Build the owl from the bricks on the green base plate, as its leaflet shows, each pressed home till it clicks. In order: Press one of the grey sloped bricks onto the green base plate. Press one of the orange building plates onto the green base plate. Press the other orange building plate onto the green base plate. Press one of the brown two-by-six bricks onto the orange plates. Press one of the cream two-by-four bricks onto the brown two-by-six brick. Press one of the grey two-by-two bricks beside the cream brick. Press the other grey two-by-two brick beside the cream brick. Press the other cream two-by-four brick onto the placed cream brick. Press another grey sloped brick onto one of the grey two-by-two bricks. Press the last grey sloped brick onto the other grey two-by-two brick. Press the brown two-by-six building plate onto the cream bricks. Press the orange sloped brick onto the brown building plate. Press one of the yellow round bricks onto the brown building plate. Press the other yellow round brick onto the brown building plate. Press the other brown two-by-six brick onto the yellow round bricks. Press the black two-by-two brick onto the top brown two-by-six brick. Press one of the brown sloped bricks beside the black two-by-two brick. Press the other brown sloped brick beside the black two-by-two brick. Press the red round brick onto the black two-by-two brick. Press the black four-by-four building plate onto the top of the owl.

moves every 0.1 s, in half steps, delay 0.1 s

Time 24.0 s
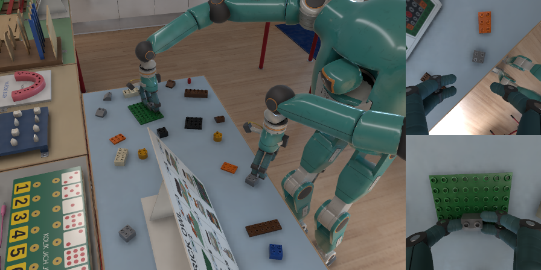C541 R458699520500600500445500584026t500476629i512519630m488519630e520613551 L552676420500600500554500584056t500537634i512464636m488464636e607604370

R503518500
R503522500
R503526500502500499500
R504522499507500503500
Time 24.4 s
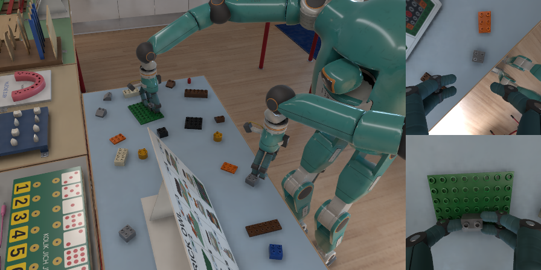C541 R458700520500600500446500584026t500476628i512519629m488519629e520614551 L553676420500600500554500584056t500537634i512464636m488464636e607604370

R504522499511500505500
R504522499508500504500
hold
hold
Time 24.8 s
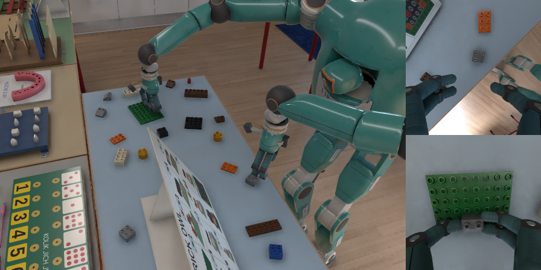C541 R458701520496600504446494584026t500477627i512520630m488520630e520613551 L553677420500600500554500584056t500537634i512464636m488464636e607604370

R498512501497500495500t500512496i500488496m500488496 L505492497500504500500
R498502501491498491500t500504499i500496499m500496499 L516484491500508500500
R497502500t500499499i500501500m500501500 L531470485500514500500
R499502498499500498500t500498499i500502500m500502500 L549454480500522500500
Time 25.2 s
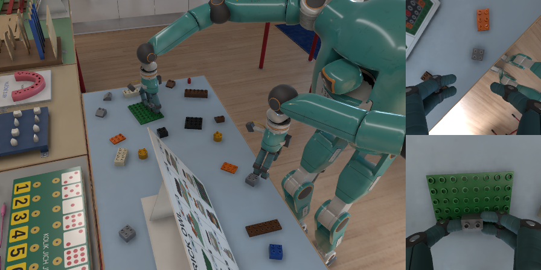C541 R458700520500600500445500584027t500476628i512519630m488519630e520614551 L555674418500600500557500582056t500537634i512464636m488464636e610602367

Rt500497499i500504500m500504500 L571440469500530500500
R500500500t500496501i500504500m500505500 L587432463500536500500
R500490500t500490505i500515505m500515505 L593434461500538500500e587448457
R502476499t500490507i500514506m500515506 L591442462499538498500
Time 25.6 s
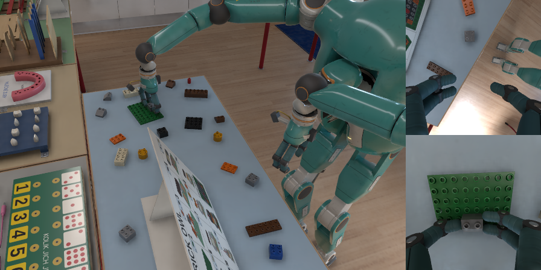C541 R458700520500600500445500584035t500472628i512524630m488524630e520614551 L572661411499600500575500566056t500537634i512464636m488464636e626592357

R508460494500494500500i500510505m500510505 L577456470499534498500
R517452483500484500500t500497503i500504502 L561470476500526497500
R533464464500472500500e502466516 L542484483500516497500
R551482447500458500500e503472510 L522496489500510497500
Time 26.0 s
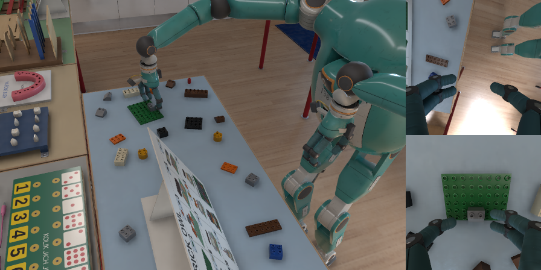C541 R460691517500600500439500579056t500463634i512536636m488536636e520607554 L587652405500600500588500547056t500537634i512464636m488464636e641587353

R566494431500444500500 L508500494
R577498418500434500500 L502500499500502500500
R585504412500430500500
R585500410500430500500
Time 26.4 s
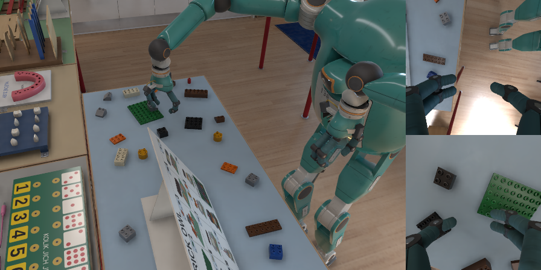C541 R476690501500600500410500545056t500463635i512536636m488536636e520605554 L589651404500600500590500544056t500537634i512464636m488464636e643586352

R585500410500428500500e490500465 L500500500
R585500410500428500500e487500455
R585500410500428500500e487508448
R585502410500428500500e490512441
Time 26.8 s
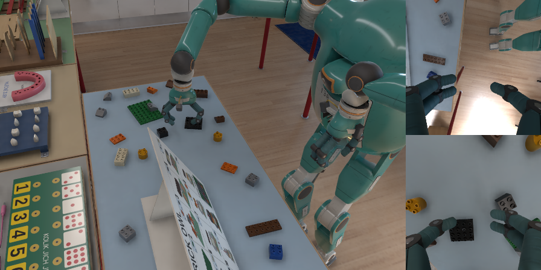C541 R495690480499600500400499491056t500463635i512536636m488536636e518606545 L589652404500600500590500544056t500537634i512464636m488464636e642587352

R585500410499430498500e491512433
R585500410500430497500e493512424
R585502410502430499500e498514418
R582500412500432500500e502512417
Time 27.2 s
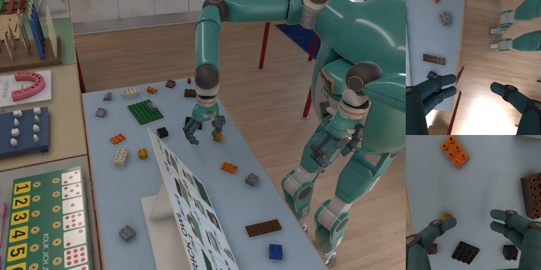C541 R514690460500600500420500440056t500463635i512536636m488536636e516609528 L589652404500600500590500544056t500537634i512464636m488464636e642587352

R571500425500440500500
R557504442500452500500
R537502459499468498500
R521508475499482498500
